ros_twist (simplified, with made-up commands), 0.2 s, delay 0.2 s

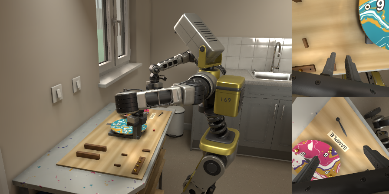R 458 -243 139, 0 0 -100, -96 28 0, 110. L 343 194 76, 1 0 -100, -13 -99 0, 24. Base. Camera -228 1180 651, 45 -84 -30, -88 -47 1

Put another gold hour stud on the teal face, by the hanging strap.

right_twist: {linear: {x: 0.000, y: 0.000, z: 0.000}, angular: {x: 0.00, y: 0.00, z: 0.00}}
right_gripper: {position: 0.110}
left_twist: {linear: {x: -0.131, y: 0.189, z: -0.017}, angular: {x: 0.02, y: -0.02, z: 0.11}}
left_gripper: {position: 0.024}
cmd_vel: {linear: {x: 0.000, y: 0.000}, angular: {z: 0.00}}
